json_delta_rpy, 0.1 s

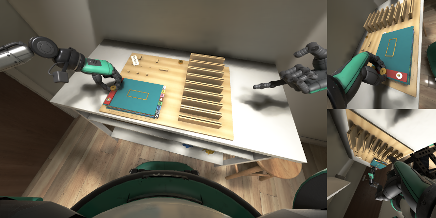R 401 -306 239, 32 91 27, -7 31 -95, 56, tips 17 21 106, 26 143 97, 6 40 64, -10 38 59, -21 38 54. L 447 224 65, -1 0 -100, -46 89 1, 16, tips 15 -31 124, 24 -63 125, 6 -62 125, -10 -41 57, -22 -42 51. Base. Head 1 52. Camera 131 2 446, 49 1 -87, 2 -100 0

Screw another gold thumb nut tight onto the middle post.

{"left": {"position": {"x": 0.6, "y": 0.3, "z": 0.1}, "rotation": {"roll": 0.4, "pitch": 0.0, "yaw": -10.9}, "grip": 0.01}}
